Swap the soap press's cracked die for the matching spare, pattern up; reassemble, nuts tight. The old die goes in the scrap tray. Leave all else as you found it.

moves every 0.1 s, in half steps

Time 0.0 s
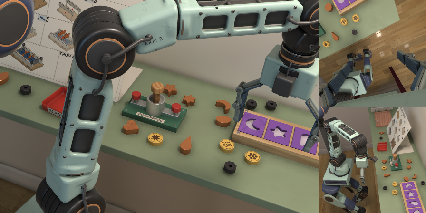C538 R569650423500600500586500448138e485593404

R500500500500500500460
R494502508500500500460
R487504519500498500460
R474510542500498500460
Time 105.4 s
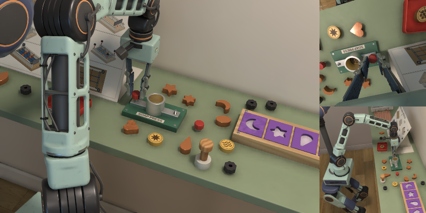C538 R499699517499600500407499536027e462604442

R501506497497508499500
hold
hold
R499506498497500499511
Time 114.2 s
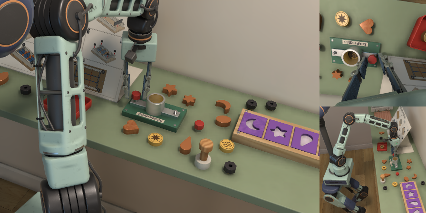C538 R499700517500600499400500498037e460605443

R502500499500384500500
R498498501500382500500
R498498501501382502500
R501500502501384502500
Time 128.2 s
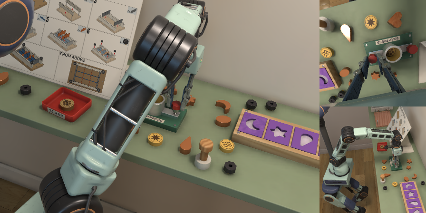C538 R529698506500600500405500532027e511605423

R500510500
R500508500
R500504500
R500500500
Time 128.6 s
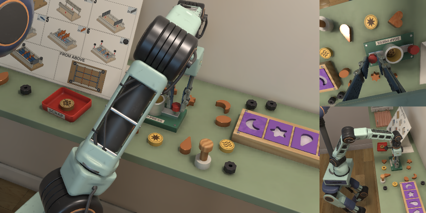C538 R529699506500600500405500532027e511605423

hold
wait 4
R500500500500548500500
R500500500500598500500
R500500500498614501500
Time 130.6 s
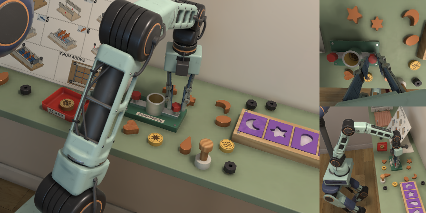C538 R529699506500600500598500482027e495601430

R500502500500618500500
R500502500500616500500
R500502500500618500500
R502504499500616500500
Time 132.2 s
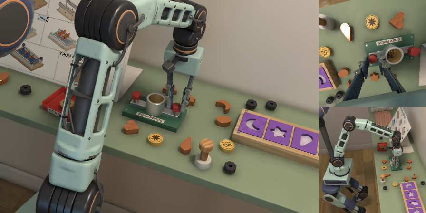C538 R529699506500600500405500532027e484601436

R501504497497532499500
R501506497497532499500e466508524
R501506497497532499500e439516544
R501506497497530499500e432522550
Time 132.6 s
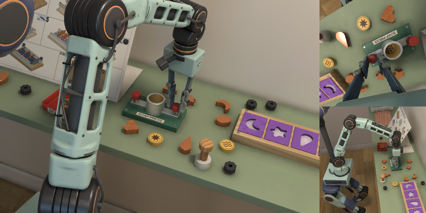C538 R529699506500600500416499554027e477603441

R501506497497520499500e451518535
hold
hold
R499506498497500499511
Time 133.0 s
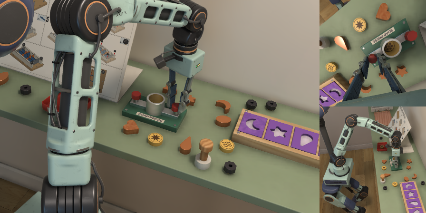C538 R529699506500600500422499562027e471605445

R500506500497492499500
R500504500499452498500
R500500500500408500500
R499498498500388500500
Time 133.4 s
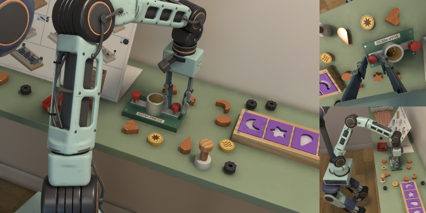C538 R529700506500600500409500541038e473604444

R501500502500386500500
R500500500500386500500
R500500500501386502500
R500498500501388502500
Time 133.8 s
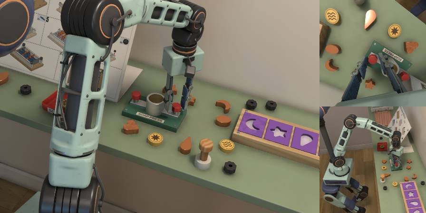C538 R529700506500600500414500448038e477603440

R500500500500386500500
R500500500500384500500
R500500500500388500500
R501500502500388500500
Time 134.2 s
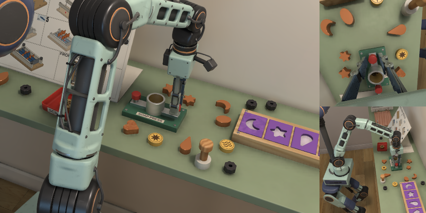C538 R529700506500600500473500404038e481602438

R500500500500386500500
R500500500500386500500
R500500500498386501500
R500500500498386501500
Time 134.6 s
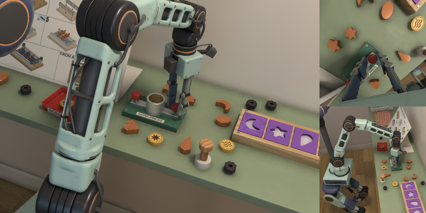C538 R529700506500600500564499424038e485601436

R500500500500388500500
R500498500500386500500
R500498500500386500500
R500500500501388502500
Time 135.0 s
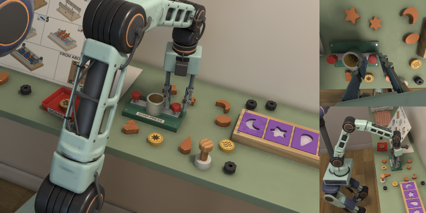C538 R529700506500600500599499488038e488601434

R500500500501388502500e507500496
R500500500500386500500
R500500500499386498500
R502500499500386500500
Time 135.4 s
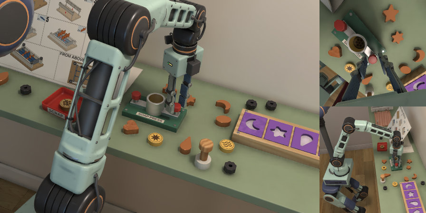C538 R529700506500600500566500575038e490601433

R500500500500388500500
R500500500500388500500
R498500501500392500462
R500500500500432500500
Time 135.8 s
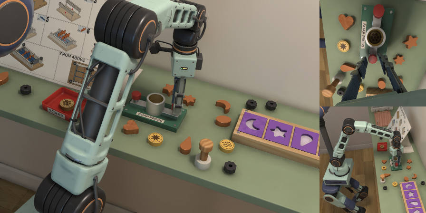C538 R529700506500600500489500599037e493601431

R500500500500476500500
hold
hold
hold
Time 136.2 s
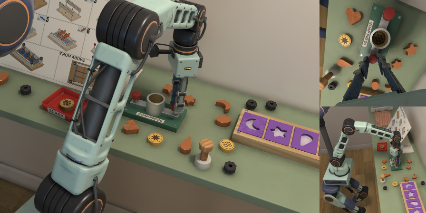C538 R529700506500600500479500598027e494601431

R500500500500508500500
R500500500500548500500
R500500500500592500500
R500500500500612500500
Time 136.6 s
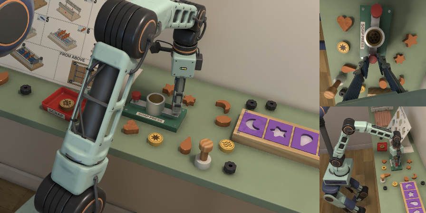C538 R529700506500600500514500599027e492601431

R500500500500614500500
R498500501500612500500
R498500501500614500500
R500500500500614500500
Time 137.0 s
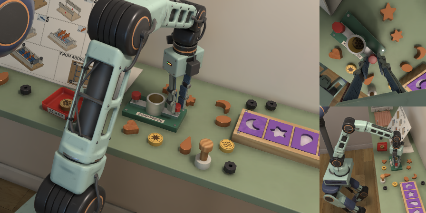C538 R529700506500600500584500554027e489601433

R500500500500612500500
R500500500500614500500
R500500500500614500500
R500500500500614500500
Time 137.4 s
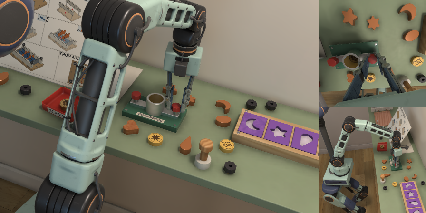C538 R529700506500600500596500471027e487601434

R500500500500612500500
R500502500500614500500
R500502500500614500500
R500502500500614500500
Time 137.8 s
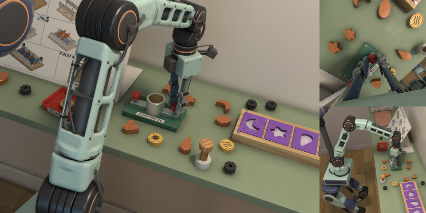C538 R529700506500600500542500409027e484601436

R500502500500616500500
R500502500500614500500e478504516
R500502500499614498500
R500502500499614498500
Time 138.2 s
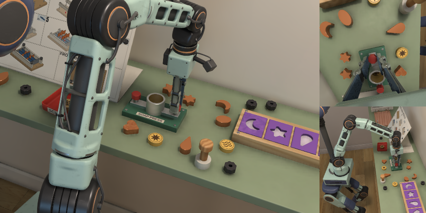C538 R529700506500600500458500409027e479602439

R500502500500614500500
R500502500500612500500
R500502500500614500500
R500502500500614500500
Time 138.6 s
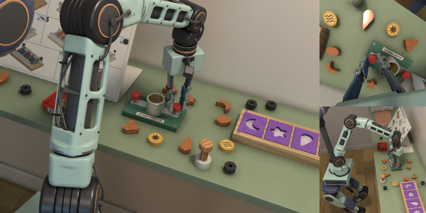C538 R529700506500600500404500473027e476603441

R499502498500614500500
R499502498500614500500
R499502498500606500500
R499502498498566501500
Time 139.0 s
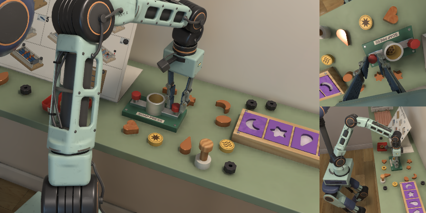C538 R529700506500600500416500554027e471605444

R499502498498524501500
hold
hold
R499502498500498500510
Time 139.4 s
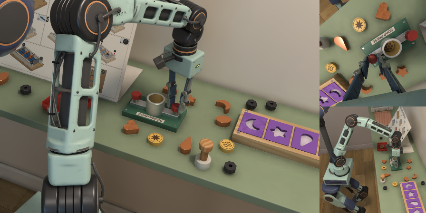C538 R529700506500600500422500563027e471605445

hold
hold
hold
R501500502500492500500
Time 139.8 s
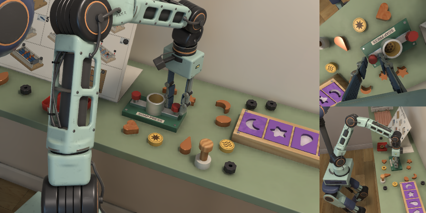C538 R529700506500600500422500562037e471605445

R501500502500452500500
R500500500500410500500
R500498500500392500500
R500498500500388500500
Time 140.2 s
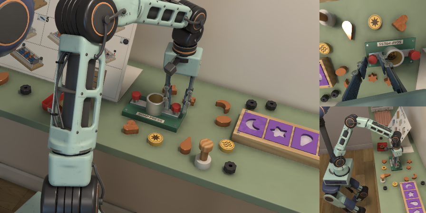C538 R529700506500600500401500511037e474604443

R500500500500386500500
R500500500500386500500
R500500500500388500500
R500500500500386500500
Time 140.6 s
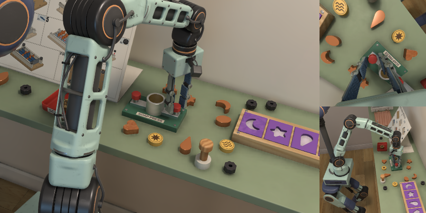C538 R529700506500600500427500431037e478602440

R500500500500386500500
R500500500498384501500
R500500500498386501500
R500500500501388502500
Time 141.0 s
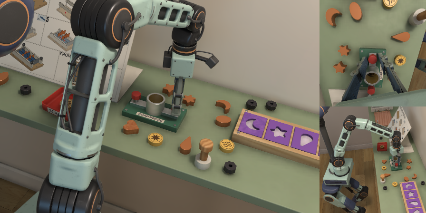C538 R529700506500600499494499400037e482602437

R500500500501386502500
R500500500500388500500
R500500500500386500500
R500498500500386500500
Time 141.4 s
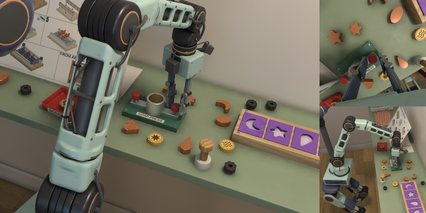C538 R529700506500600500579500438037e486601435

R500498500500386500500
R500500500500388500500
R500500500498386501500
R500500500498386501500e508502497
